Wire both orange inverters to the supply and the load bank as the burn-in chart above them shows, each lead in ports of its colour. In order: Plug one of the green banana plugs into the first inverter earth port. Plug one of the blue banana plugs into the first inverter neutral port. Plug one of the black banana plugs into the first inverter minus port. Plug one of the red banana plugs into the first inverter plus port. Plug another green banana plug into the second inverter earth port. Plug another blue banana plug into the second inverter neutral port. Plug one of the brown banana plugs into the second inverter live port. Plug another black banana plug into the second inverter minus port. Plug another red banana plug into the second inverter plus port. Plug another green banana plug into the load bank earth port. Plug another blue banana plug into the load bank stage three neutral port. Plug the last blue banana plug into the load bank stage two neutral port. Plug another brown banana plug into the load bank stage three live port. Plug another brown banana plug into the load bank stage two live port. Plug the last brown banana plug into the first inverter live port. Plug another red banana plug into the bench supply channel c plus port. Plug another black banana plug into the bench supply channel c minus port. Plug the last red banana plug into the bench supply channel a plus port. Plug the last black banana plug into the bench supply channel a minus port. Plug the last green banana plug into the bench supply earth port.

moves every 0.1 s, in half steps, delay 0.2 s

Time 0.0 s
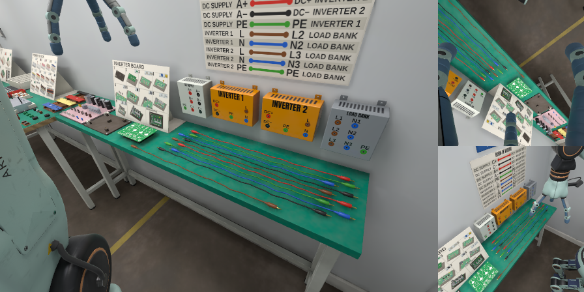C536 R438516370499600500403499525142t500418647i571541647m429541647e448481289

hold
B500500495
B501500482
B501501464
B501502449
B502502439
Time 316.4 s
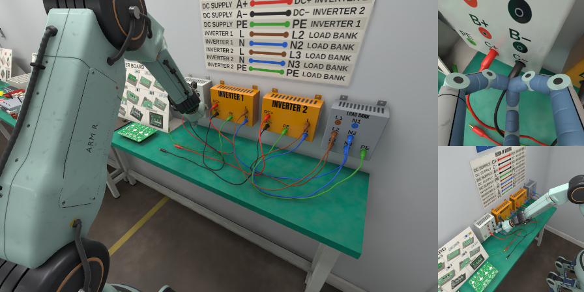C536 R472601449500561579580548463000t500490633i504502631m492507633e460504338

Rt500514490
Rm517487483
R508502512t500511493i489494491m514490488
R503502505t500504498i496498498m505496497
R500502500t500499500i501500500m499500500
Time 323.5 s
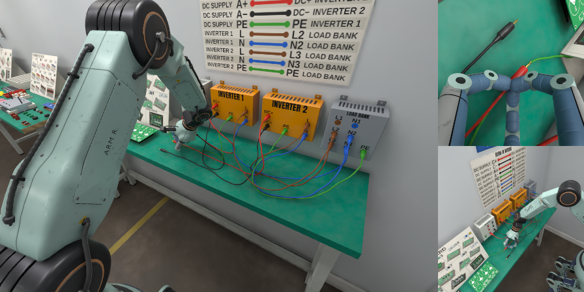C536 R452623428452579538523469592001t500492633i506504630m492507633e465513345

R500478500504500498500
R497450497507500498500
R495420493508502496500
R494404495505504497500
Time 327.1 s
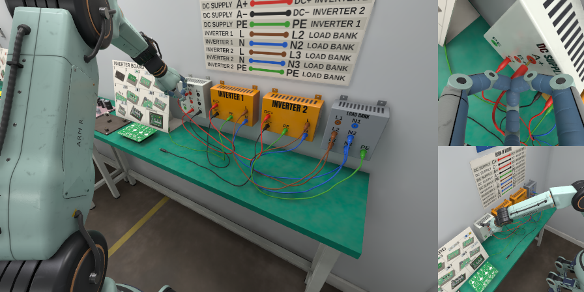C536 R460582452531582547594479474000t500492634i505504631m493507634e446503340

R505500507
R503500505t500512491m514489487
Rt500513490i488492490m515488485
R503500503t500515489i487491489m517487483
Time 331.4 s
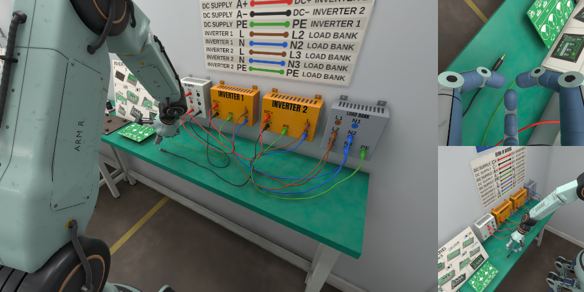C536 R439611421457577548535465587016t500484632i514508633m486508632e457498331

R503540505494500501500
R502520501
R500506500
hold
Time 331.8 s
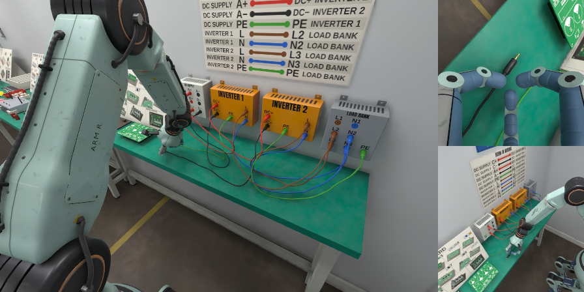C536 R440623422456579544534470589016t500484632i514508633m486508632e459506341

hold
R493510505
R487522510501498498500
R488526511
R494522508500500500500
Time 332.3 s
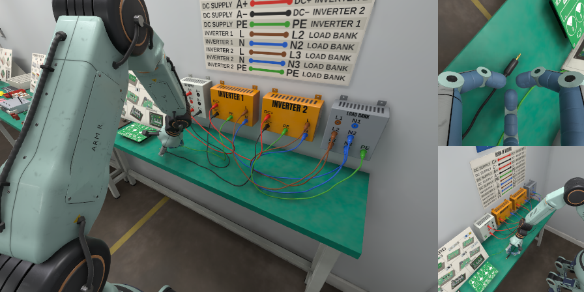C536 R439624423456579544534470589016t500484632i514508633m486508632e459507342

R497518503
R497514500
R498508499
Rt500504501i495498500m504498501
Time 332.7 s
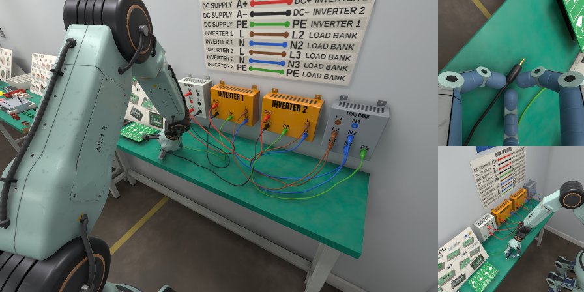C536 R438629425457579544533469589016t500484632i514508633m486508632e458511346

Rt500504501
Rt500504501m503497500
Rt500505500i495497500m504496500
Rt500505500i500499500m504496500
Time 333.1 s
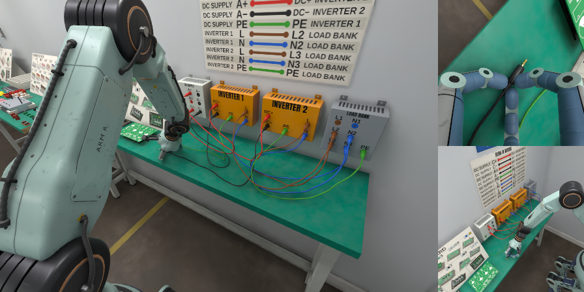C536 R438629424457579543534469589010t500487632i511507633m489507633e458511346

Rt500502498i496497497m503497497
R499506502t500504497i494495496m506496495
Rt500504497i493496496
Rt500505497i493496497m506495495
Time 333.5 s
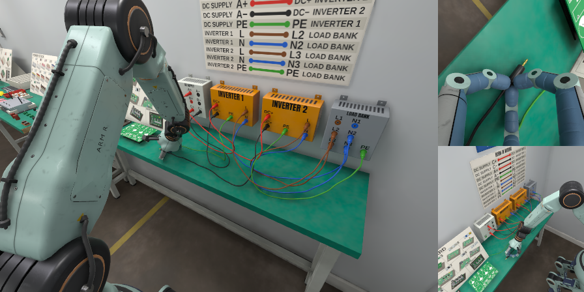C536 R438629424457579544534469589006t500490633i510506633m491506634e459511346

Rt500506497i493496497m507495495
Ri493496497m508494494
Rt500507496i493496496m509494493
Ri494497497
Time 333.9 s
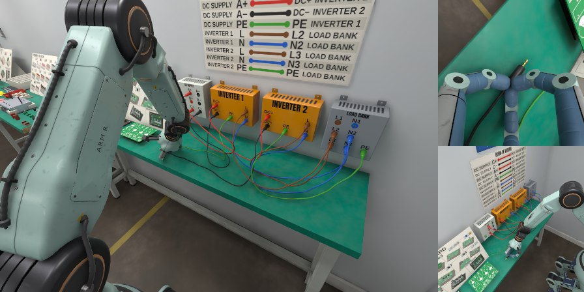C536 R438630424457579544534469589004t500490633i508505631m491506634e459511346

Rt500507495i494496496m509493492
Rt500508494i493496495m510492491
Ri492496495m511492491
R499502502t500509494i492495494m512492490
R499496502
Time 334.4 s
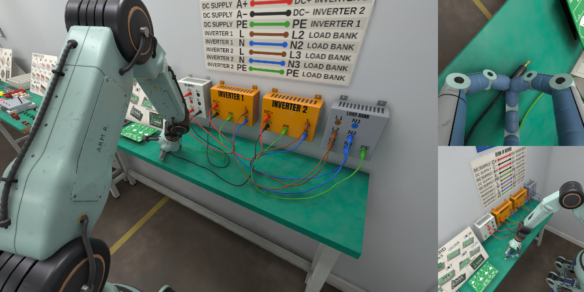C536 R438630424457579544534469589001t500491633i505503630m492506633e458511346

R499488502t500510493i491495493m513491489
R500482500t500511492i490494492m514490488
R498478499i490494493m513491489
R498474499
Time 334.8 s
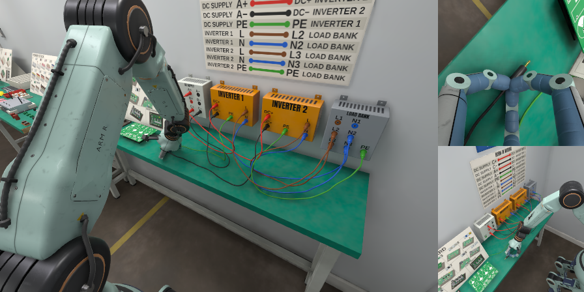C536 R438629425457579544534469589001t500491633i505503630m492506633e458510345

R498474499
R500484497
hold
hold
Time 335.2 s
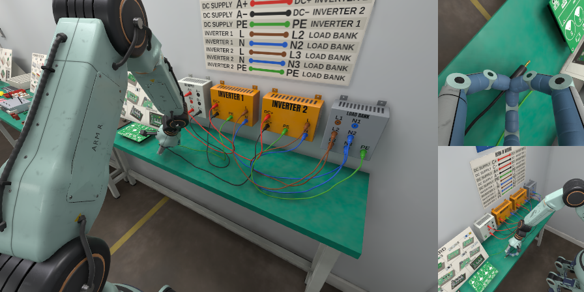C536 R437623424457579544533469589001t500491633i505503630m492506634e458507342

hold
R500476500504500498500
R498446499508500499500
R500418497511504499500
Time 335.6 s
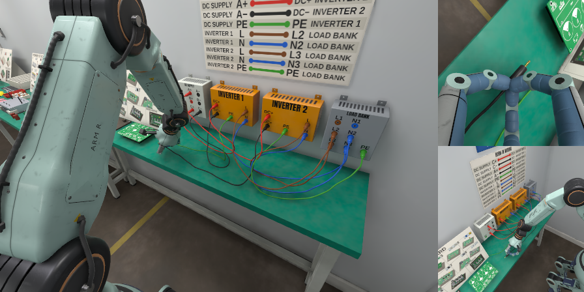C536 R437622424457579544533469589001t500491633i505503630m492506634e458507342

R503398497511508499500
R509394502505520504500
R516400508498534509500
R524420515493544512500
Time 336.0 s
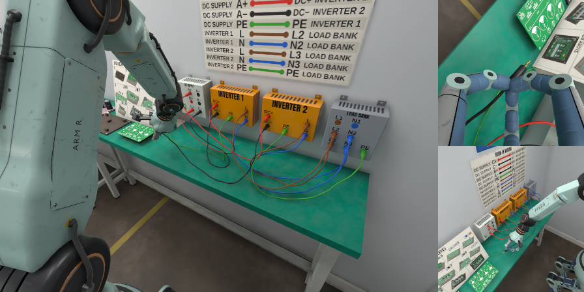C536 R438603424460575552538462584001t500491633i505503630m492506634e455498331

R530438517490550515500i489494492m514490487
R533458520489550517500t500513490i488493490m516489485
R535468521490550518500t500514489i486492488m517488483
R535474521493548518500m518488483
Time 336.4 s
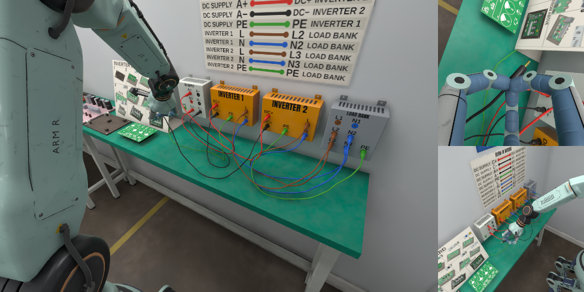C536 R444586427471575559567472568001t500491633i505503630m492506634e453491320

R538474524495550519500t500513490i487492489m517489484
R538478524496550520500t500514489i486492488m518488483
R538480524498550522500
R536482522501550521500
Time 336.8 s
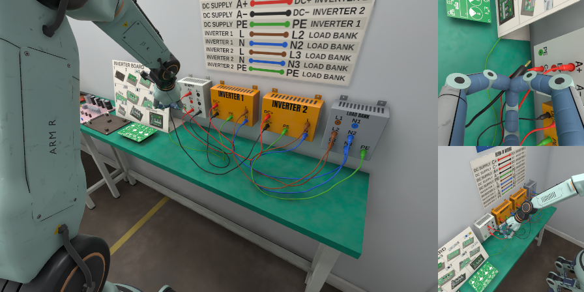C536 R452581431483575564590487540000t500491633i505503630m492506634e453490318

R538484524502550523500
R535486527504548524500
R534492525505546525500
R531498526505542525500
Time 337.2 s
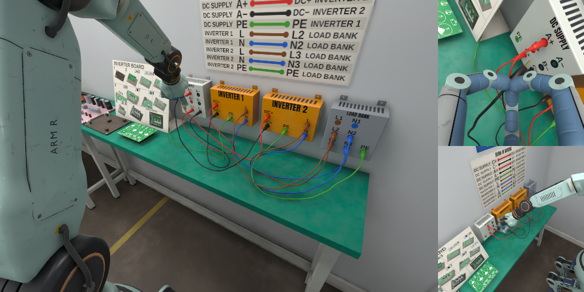C536 R460577436493574567600501509000t500491633i505503630m492506634e453490319

R526506525503534521500
R522514524501520511500
R515516520500508503500t500513490i487493489m516489484
R508512512t500511492i490494492m514490488
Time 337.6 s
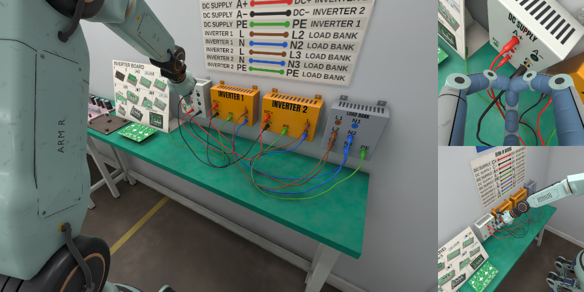C536 R467577442502571570595520477000t500491633i505503630m492506634e454492322

hold
R501500498
hold
hold
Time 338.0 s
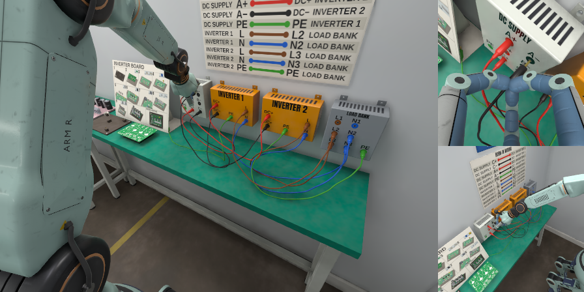C536 R469579445503571570595520476000t500491633i505503630m492506634e455494325

hold
R503508505495502506500
R506514508491502511500
R506514508
R503510505
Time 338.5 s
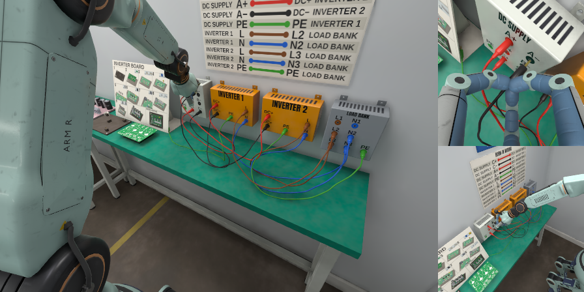C536 R469580445502572569594522475000t500491633i505503630m492506634e455494326

R502508504
R502506504
R505502507
R508500509t500512491i489493491m515489486
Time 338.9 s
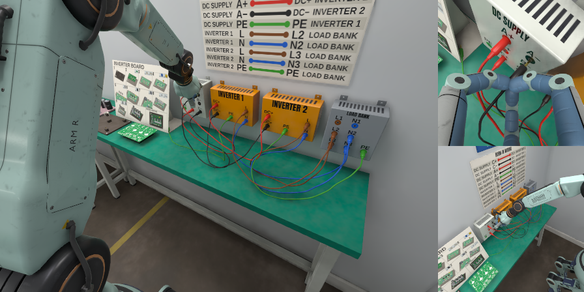C536 R470582446500574567594524474000t500491633i505503630m492506634e456496329

Rt500514490i487493489m517489484
Rt500515489i486492488m519488482
hold
hold
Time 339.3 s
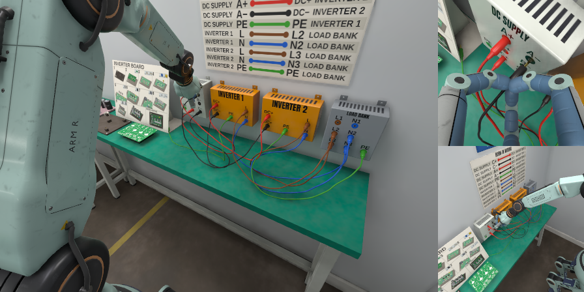C536 R470582446500574567594524474000t500491633i504503630m492506634e456497329

R502500504
R498498499
R497496495
R494492492
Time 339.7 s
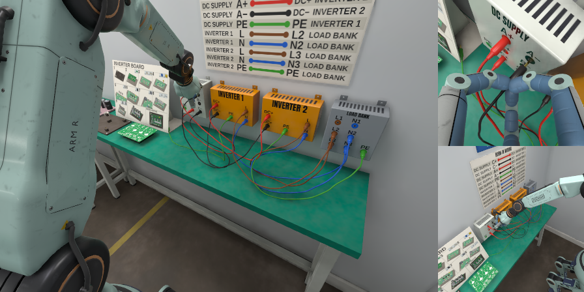C536 R470582446500574567594524474000t500491633i504503630m492506634e456496329

R494488492t500511492i490494492m515490487
R497490495m514490487
hold
R500498500
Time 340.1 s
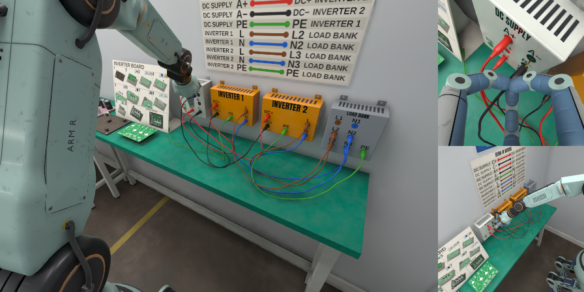C536 R469581445500574568594524474000t500491634i505503631m492506634e456495327

hold
hold
hold
R502504504504498495500
R502506507505496491500
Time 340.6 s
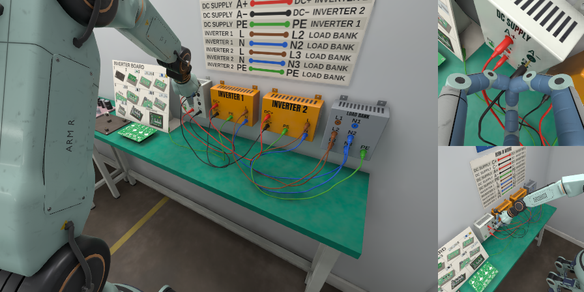C536 R469580445500574567594524474000t500491634i505503631m492506634e455495326

R503508505504496493500
R503508503
R505508504
R503508505
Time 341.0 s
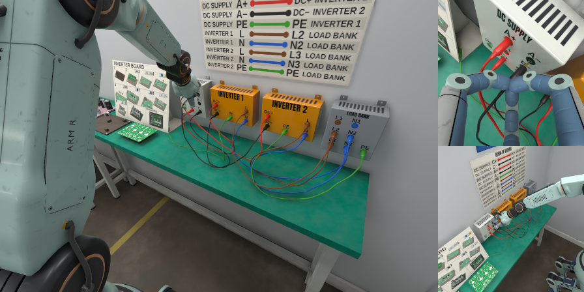C536 R470581446502572569595520477000t500491634i505503631m492506634e455495327

R505504507
R505500507
Rt500512491i489493491m515490486
R502500504t500513490i488493490m517489485
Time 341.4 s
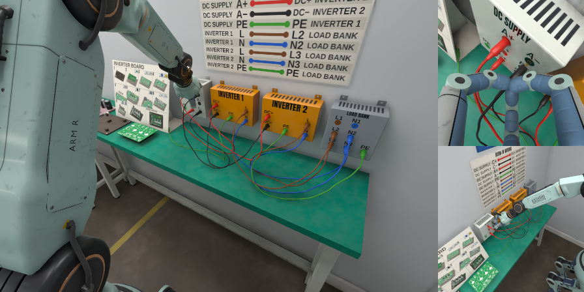C536 R471582447502572569595520477000t500491634i505503631m492506634e456496329

Rt500514489i486492488m518488483
Rt500515488i486491487m519488482
hold
R505500507
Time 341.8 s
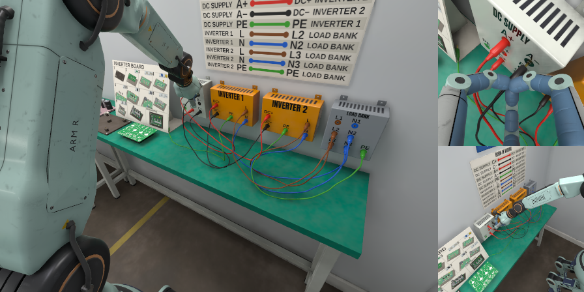C536 R471582447502572569595520477000t500491634i504503631m492506634e456496329

R508498512
R508498515
R510500513
R511500515
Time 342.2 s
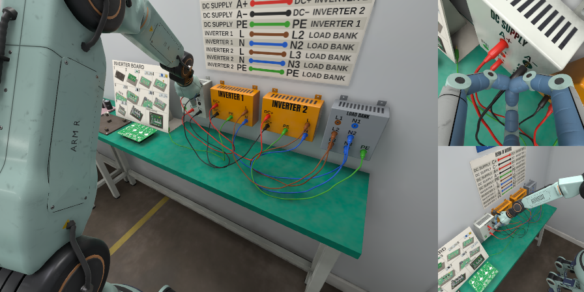C536 R471582448502572569595520477000t500491634i504503630m492506634e456497329

R512500517
R512502517
R510500513
Rm519488482
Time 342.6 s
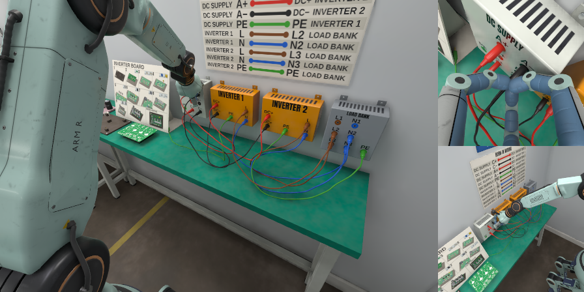C536 R472582449501572569595520477000t500491633i504503630m492506634e457498331

hold
hold
R505502507t500513490i488493490m517489484
R500502500t500506494i496497496m509494491
R498502499t500497498i506503501m498500497
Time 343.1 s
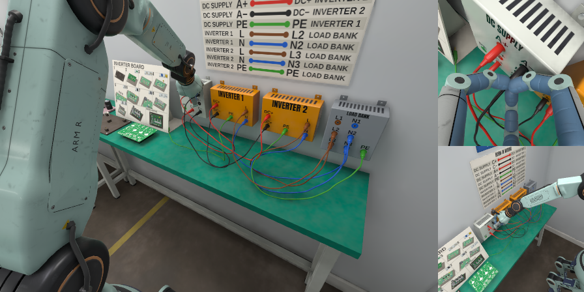C536 R472582449501572569595520477000t500491634i504503630m492506634e457498331

R498500499t500493499i510505502m494502498
R497496495t500493500i510506503m493503499
R490490487i508505503
R481484479500498500500t500499500i503502501m498501501
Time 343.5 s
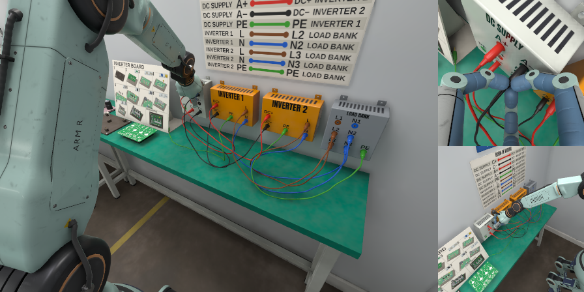C536 R472582449502572569595520477009t500487632i510505631m489506632e457497330

R467476470500494500500
R443478463498484493500i499500500
R420486462494474485500
R408510470489464475500
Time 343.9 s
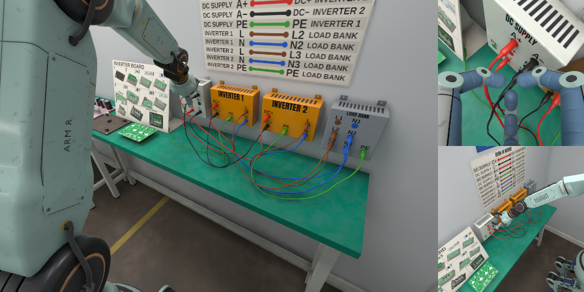C536 R466578444500572570596519480017t500484632i515509633m486508633e455494325

R409536481484460469500
R420560496483460467500
R431576508484462466500
R448588516486470467500
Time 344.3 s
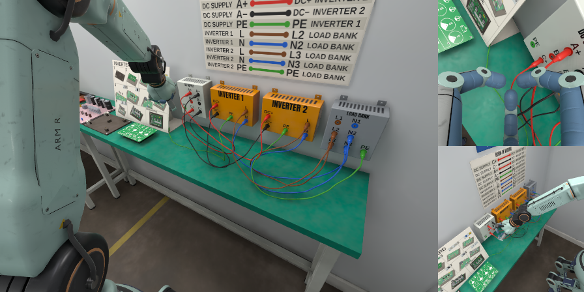C536 R447583438497578562600498506017t500484632i514508633m486508633e450492322

R461596525487474471500
R477596530488482480500
R487598534490490487500
R497586531492496494500
